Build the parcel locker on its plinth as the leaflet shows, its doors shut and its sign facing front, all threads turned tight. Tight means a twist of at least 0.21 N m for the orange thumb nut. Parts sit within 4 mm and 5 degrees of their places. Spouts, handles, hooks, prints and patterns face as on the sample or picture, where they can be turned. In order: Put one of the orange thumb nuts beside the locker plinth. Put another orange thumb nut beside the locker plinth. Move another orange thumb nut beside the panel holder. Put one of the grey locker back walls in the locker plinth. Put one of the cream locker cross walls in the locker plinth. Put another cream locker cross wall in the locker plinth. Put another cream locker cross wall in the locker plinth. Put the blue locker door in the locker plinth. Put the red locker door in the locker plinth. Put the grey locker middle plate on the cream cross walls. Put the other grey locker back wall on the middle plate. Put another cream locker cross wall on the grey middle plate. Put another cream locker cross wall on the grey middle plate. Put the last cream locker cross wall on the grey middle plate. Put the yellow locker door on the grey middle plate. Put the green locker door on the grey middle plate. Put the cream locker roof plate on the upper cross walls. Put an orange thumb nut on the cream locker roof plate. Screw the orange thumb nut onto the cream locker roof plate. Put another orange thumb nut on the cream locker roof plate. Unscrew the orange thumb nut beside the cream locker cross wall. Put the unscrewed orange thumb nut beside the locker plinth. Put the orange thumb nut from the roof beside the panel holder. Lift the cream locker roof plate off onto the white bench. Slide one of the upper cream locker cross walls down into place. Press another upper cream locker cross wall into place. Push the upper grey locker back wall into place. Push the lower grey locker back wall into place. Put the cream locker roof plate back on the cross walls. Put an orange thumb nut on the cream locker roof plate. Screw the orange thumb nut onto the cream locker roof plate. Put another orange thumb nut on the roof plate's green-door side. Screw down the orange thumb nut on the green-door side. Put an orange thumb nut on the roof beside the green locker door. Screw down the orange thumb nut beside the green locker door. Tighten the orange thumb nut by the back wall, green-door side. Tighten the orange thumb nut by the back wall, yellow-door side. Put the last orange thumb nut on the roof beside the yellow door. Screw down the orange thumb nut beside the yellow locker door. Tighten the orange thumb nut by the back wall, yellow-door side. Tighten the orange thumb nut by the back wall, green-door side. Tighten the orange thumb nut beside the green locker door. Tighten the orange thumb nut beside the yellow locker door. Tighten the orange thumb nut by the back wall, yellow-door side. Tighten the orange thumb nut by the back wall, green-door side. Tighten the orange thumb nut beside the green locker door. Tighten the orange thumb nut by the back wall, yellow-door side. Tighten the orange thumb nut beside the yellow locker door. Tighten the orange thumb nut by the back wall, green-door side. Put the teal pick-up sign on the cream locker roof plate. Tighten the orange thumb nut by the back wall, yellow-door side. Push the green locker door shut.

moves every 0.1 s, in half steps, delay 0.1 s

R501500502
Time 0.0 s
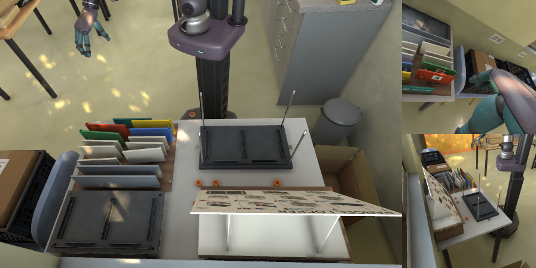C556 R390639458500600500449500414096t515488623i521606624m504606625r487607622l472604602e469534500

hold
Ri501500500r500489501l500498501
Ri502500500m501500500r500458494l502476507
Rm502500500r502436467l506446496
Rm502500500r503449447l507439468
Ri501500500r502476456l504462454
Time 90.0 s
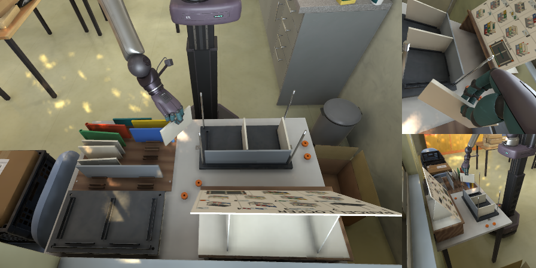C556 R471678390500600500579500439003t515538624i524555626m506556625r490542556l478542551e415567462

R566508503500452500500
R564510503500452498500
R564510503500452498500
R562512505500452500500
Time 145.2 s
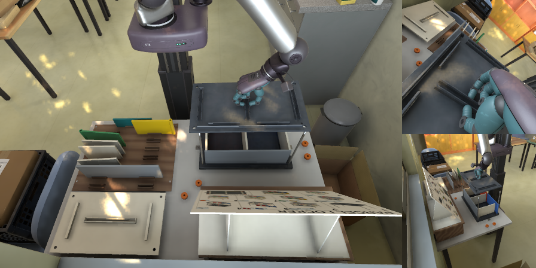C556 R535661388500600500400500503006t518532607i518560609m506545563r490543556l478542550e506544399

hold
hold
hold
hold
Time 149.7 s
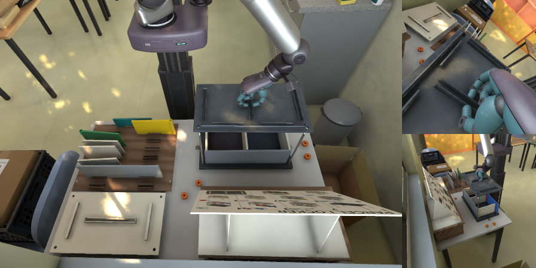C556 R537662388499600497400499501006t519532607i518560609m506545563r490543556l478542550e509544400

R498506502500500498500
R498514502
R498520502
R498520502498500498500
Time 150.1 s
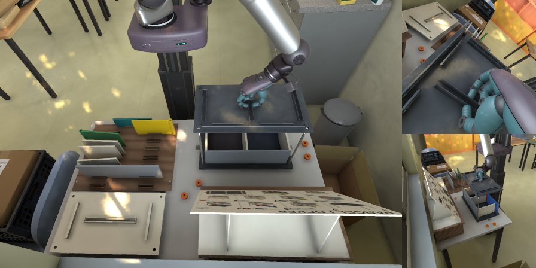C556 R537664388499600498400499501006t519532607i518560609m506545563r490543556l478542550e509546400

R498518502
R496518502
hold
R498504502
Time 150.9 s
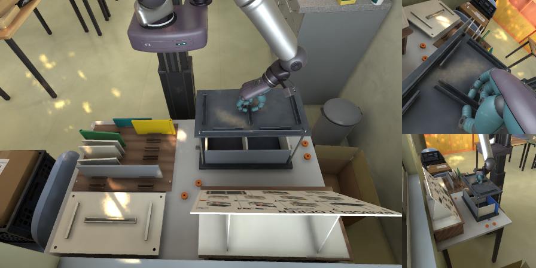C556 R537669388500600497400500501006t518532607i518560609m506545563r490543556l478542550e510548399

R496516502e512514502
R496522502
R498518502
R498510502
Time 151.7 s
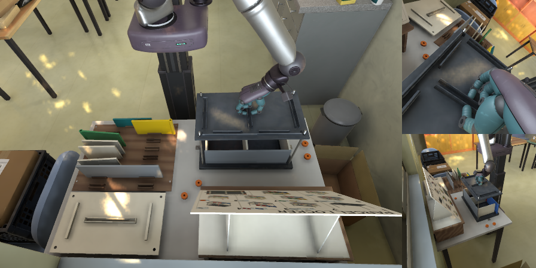C556 R537673388500600497400500501006t518532607i518560609m506545563r490543556l478542550e512551399

R498540504
R498562504
R498570502
R498574502
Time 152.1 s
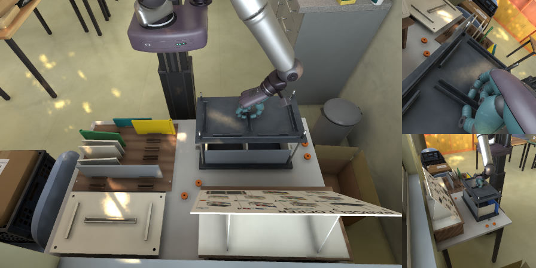C556 R537682389500600497400500501006t518532607i518560609m506545563r490543556l478542550e515558398

R498574502
R498574502e522564498
R498570502e524564502
R498556504
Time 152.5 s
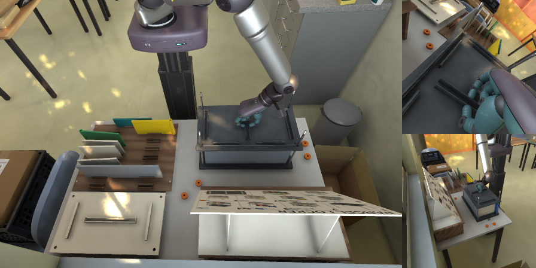C556 R537696388500600497400500501006t518532607i518560609m506545563r490543556l478542550e518569397

R498538504
R498518502
R496506502
hold
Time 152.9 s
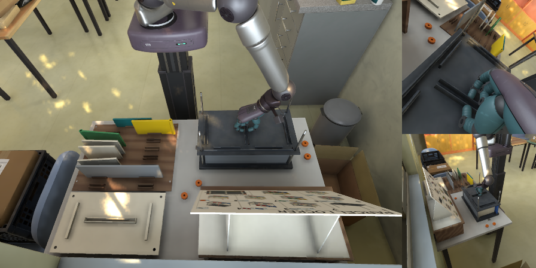C556 R537701389500600497400500501006t518532607i518560609m506545563r490543556l478542550e520574397

hold
R498496502
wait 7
R498498502t501516491i503484490
Rt500505498i501495498
Rt500499500i500501500
Rt500496501i500503500
Rt500494501i499507500m500500501
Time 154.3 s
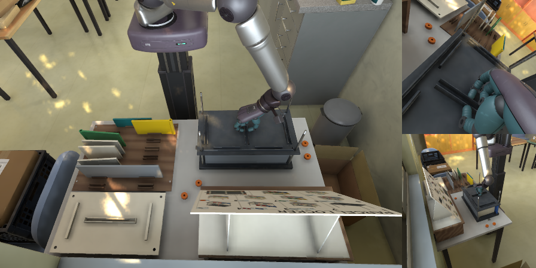C556 R537701389500600497400500501007t518531607i518561609m506545563r490543556l478542550e520574397

Rt499493500i499508499m500499505r500500503l500499501
Rt499497499i499505499m500500506r500499504l501498505
Ri500501499m500500506r500498507l501497505
R498494502t500502499m500500505l501498506
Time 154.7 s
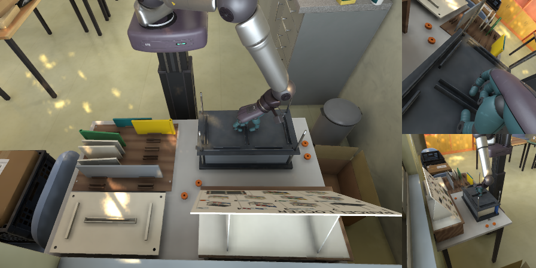C556 R537701389500600497400500501017t517525607i517569608m506545568r490542559l478540553e520574397

R498472502m500499505r500500503
R498444502r500500502l500501503
R498412502r500500502l500500502
R498390502
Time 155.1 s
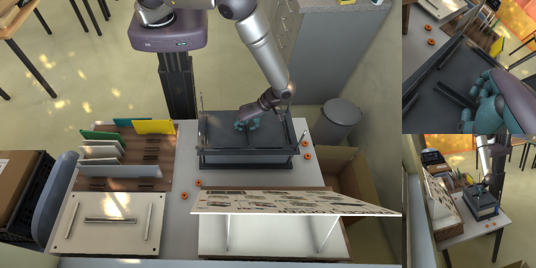C556 R537696389500600497400500501015t518526607i517568608m506544573r490541564l478539558e518567397

R498378502m500500501r500499501e470404512
R498374502r500499501e466404515
R500374502e464408519
R498378502e462418519
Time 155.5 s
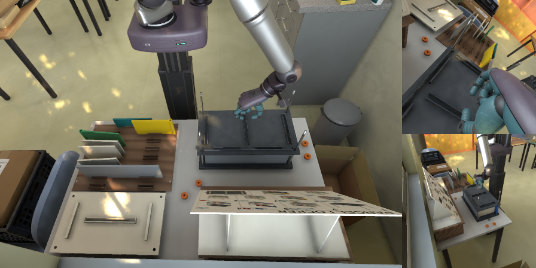C556 R537676389500600497400500501014t518527607i517568608m506544574r490540566l478539559e512551399

R498396502e466430519
R496418502
R498450502
R498476502
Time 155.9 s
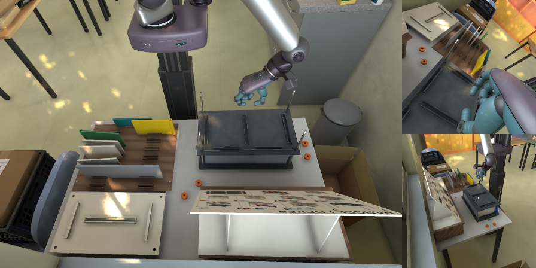C556 R537659389500600497400500501014t518527607i517568608m506544574r490540566l478539559e507541402

hold
hold
hold
Rt500499502i499501503m500500501
Rt500493509i499510511m499501513
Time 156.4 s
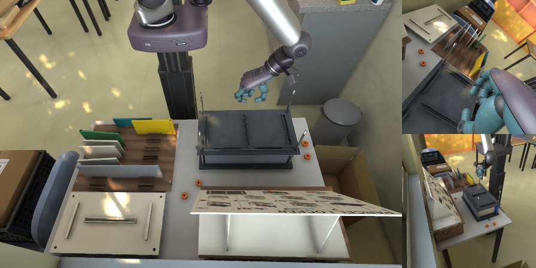C556 R537657389500600497400500501015t517526607i517568609m506544575r490540566l478539559e506540402

Rt502479517i501524517m498512534
Rt501469515i505532513m499542547
Rt498470507i507526504m501554536
Rm502549516
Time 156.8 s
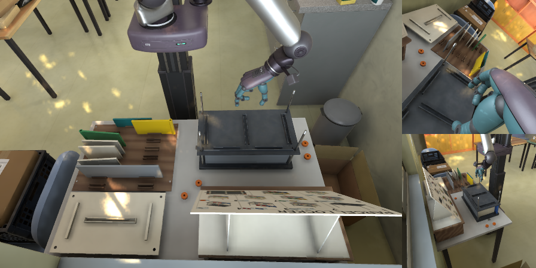C556 R537657389500600497400500501079t518496625i521602625m505579623r490540566l478539559e506540402

Rt497491498i503504499m502527502
Rm500512499
hold
hold
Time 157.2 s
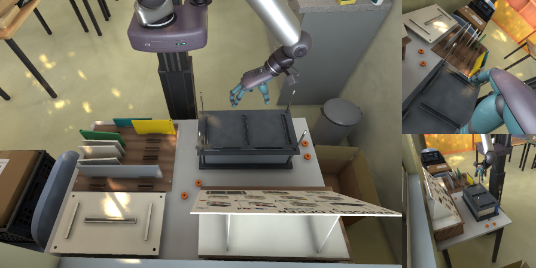C556 R537657389500600497400500501096t515488623i524605624m506606625r490540566l478539559e506540402

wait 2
B499501500
B493506500
B482514500
R502498506500500500500 B471523500
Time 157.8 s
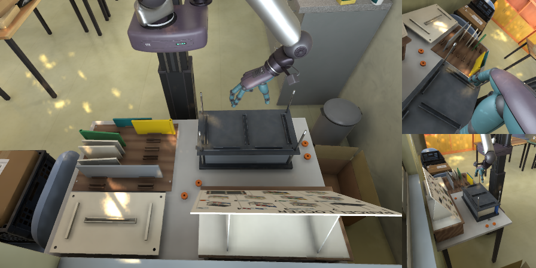C556 R538657390500600497400500501096t515488623i524605624m506606625r490540566l478539559e509540405

B461531501
B455537501
B451539501
R496500500 B451539500
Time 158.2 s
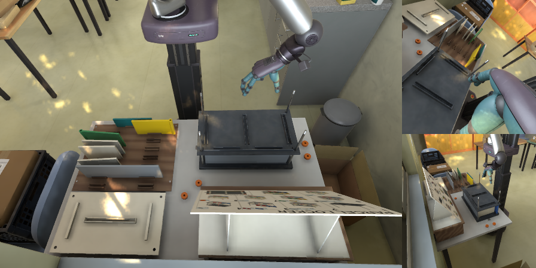C556 R550657404500600497400500500096t515488623i524605624m506606625r490540566l478539559e520540417

B453538500
B458534500
B465528501
B475520501
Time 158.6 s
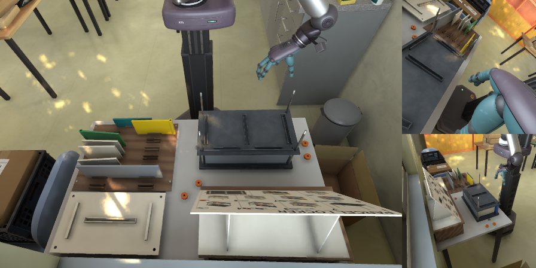C556 R569657426500600497400500500096t515488623i524605624m506606625r490540566l478539559e539540440

B486511500
hold
hold
hold
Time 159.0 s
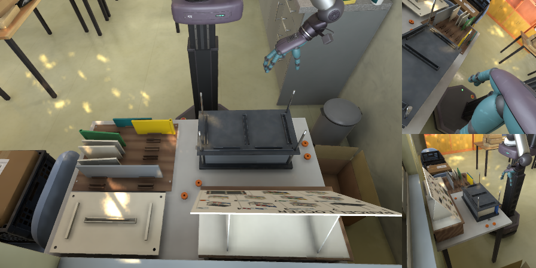C556 R572657431500600497400500500096t515488623i524605624m506606625r490540566l478539559e542540443

hold
hold
hold
hold
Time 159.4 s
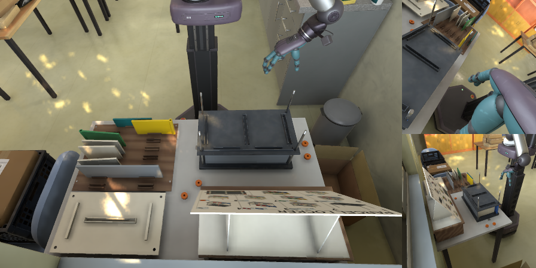C556 R572657430500600497400500500096t515488623i524605624m506606625r490540566l478539559e542540443

hold
hold
hold
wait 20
R468504489500492500500t500513502i500493501m500492501
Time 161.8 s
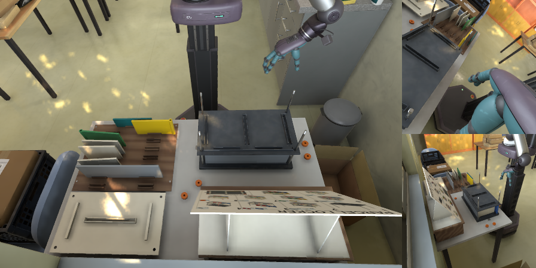C556 R572657430500600497400500500096t515488623i524605624m506606625r490540566l478539559e542540443

R434508475500484500500t500518502i500488501m500487501
R399514458500474500500i500489500m500488500
R381516450500470500500t500511500i500494499m500489500
R371518445500466500500t500511500i500493499m500489500
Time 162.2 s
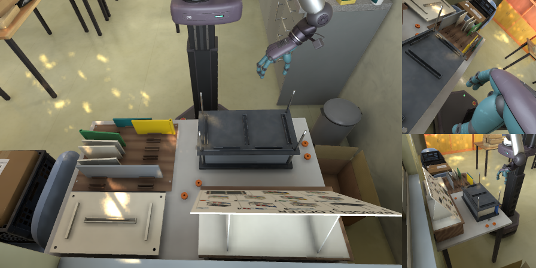C556 R559659424500600497401500488072t515505625i523592626m506593625r490540566l478539559e536536441

R369518445500466500500t500513500i500489500m500488500e448472489
R369518445500466502500t500512500i500489500m500488500
R369518445500466502500t500510500i500489500m500488500
R369520445500466502500t500509500i500488500m500488500
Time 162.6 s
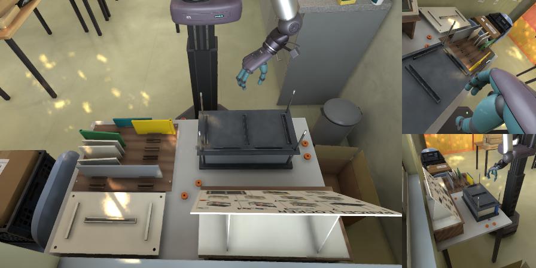C556 R537663415501600498405500469044t515519625i523580626m506578626r490540566l478539559e527532439

R369520445500466500500t500509500i500488500m500487500
R369518443500466500500t500510500i500487500m500487500
R369518445500466500500t500504500i500492500m500494500
R369518445500466502500t500505500i500494500m500496500
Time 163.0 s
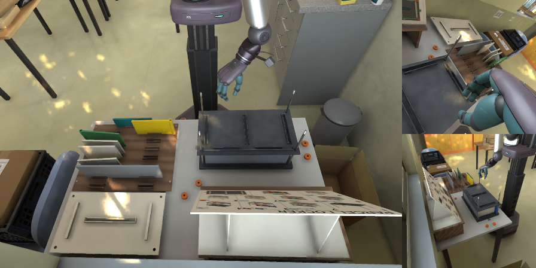C556 R516666405501600498413500450019t515530625i524565626m506563626r490540566l478539559e518530436

R369518445500466502500t500505499i500497499m500496499
R369518445500466502500t501515496i499493498m500492497r500500498l501501498
R369520445500466500500t500501500i500498500m500499500r500500501l501500500
R369520445500466500500r500500501
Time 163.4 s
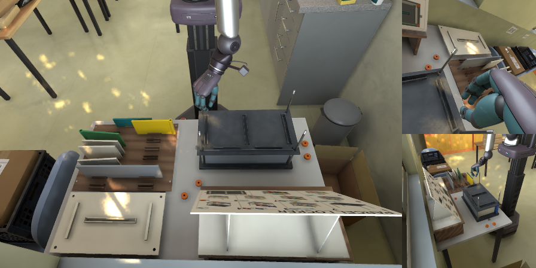C556 R494670395500600499425500434004t516539623i523559624m506557624r490540565l479539558e508532432

R369520445498466500500i501502501
R369520447498464500500
R371520445498464500500
R373520446500464500500
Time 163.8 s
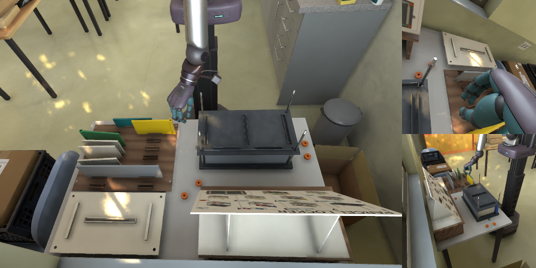C556 R472674385501600499440500420013t515533625i524561626m506560626r490540566l479539559e489536427

R375522446500466500500
R375524446498466502500
R377524448498466500500
R377526448498464500500
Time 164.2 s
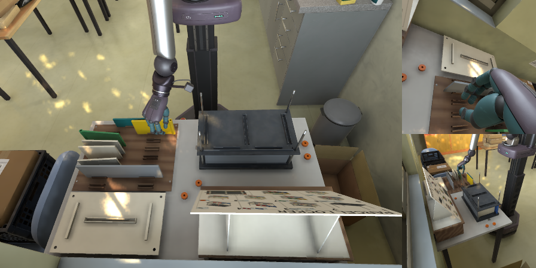C556 R451678376501600500457500410013t515533625i524561626m506560626r490540566l479539559e465542428

R379528448500464500500
R381530448498464502500
R383532448498466502500
R387534450498466500500
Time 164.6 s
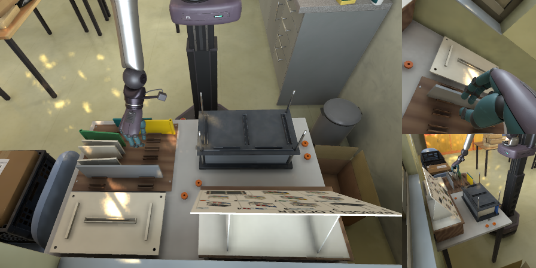C556 R431683367500600500476500403013t515533625i524561626m506560626r490540566l479539559e440554435

R389538452498466500500
R391544454498470500500
R399550458498478502500
R421558466
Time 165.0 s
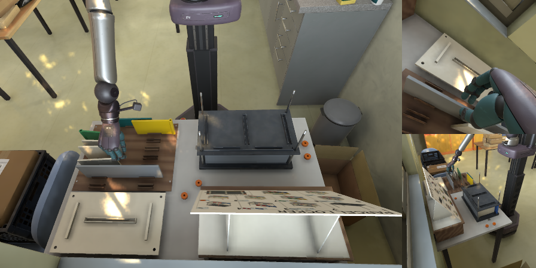C556 R413691359500600501494501400013t515533625i524561626m506560626r490540566l479539559e421577448

R446558479498494500500
R474542489
hold
hold
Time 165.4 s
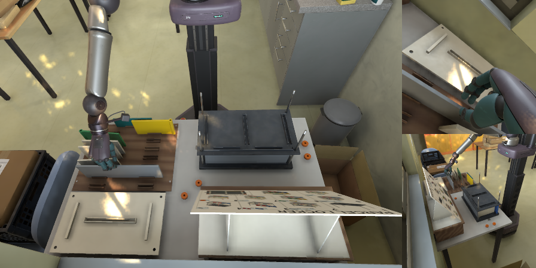C556 R405699356500600500497500400013t515533625i524561626m506560626r490540566l479539559e418591450

hold
hold
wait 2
R506498500
R506498500
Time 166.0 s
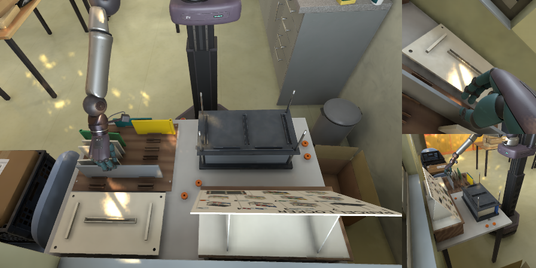C556 R406699356500600500497500400013t515533625i524561626m506560626r490540566l479539559e418591450

hold
R504498502
hold
hold
hold
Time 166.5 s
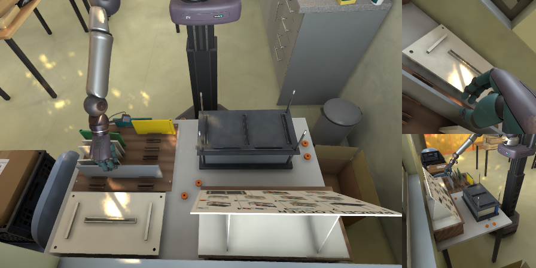C556 R406699356500600500497500400013t515533625i524561626m506560626r490540566l479539559e419591450

R500508502
R500518502
R500526502
R502528502
R502524502
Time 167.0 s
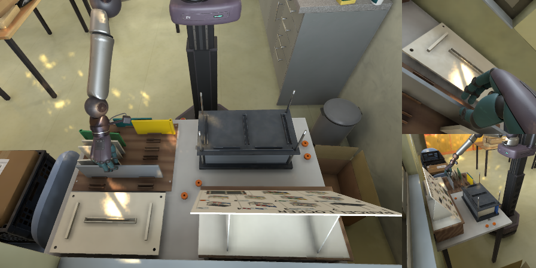C556 R406702356500600500497500400013t515533625i524561626m506560626r490540566l479539559e419595450

R504522502
R502514502
hold
hold
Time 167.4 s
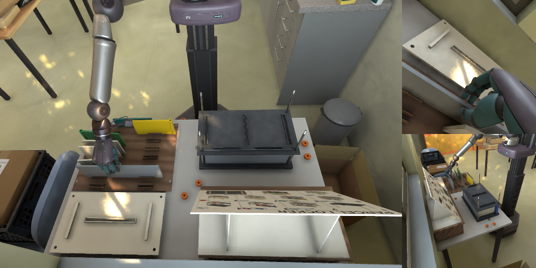C556 R406706356500600500497500400013t515533625i524561626m506560626r490540566l479539559e419598450

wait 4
R500496502
hold
hold
Rt500507500i500495500m500495500
hold
Rt500507500i500494500m500494500
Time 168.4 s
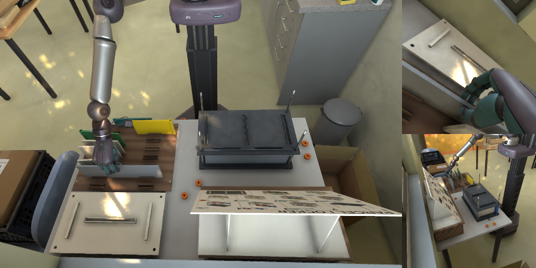C556 R406706356500600500497500400008t515535625i524559626m506558626r490540566l479539559e419598450

Rt500502499i500494499m500499499
Rt500506498i499497499m500497498r500500499
Rt501512496i499496498m500496497r500500498l500501498
Rt501517494i498495497m500494497r500500497l500500497
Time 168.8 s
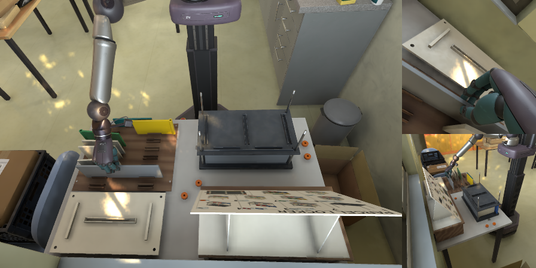C556 R406706356500600500497500400005t515537625i524556626m506556625r490540566l479539559e419598450

Rr500500497
R502484502t501514495i498494498r500500497l501500497
R502458502r500500497
R502424502i499493498r500500497l501501498
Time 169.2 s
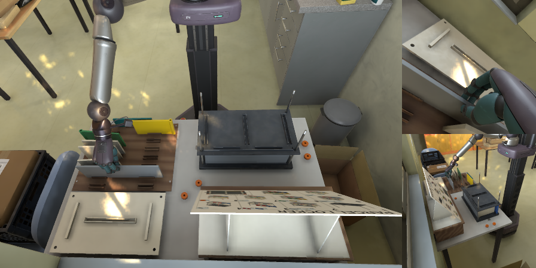C556 R406705356500600500497500400003t515539624i524557625m506556625r490540562l479539556e419596450

R506392502r500500497l500501498
R518372502
R534366503502500500500r500501497l500500498
R558374503
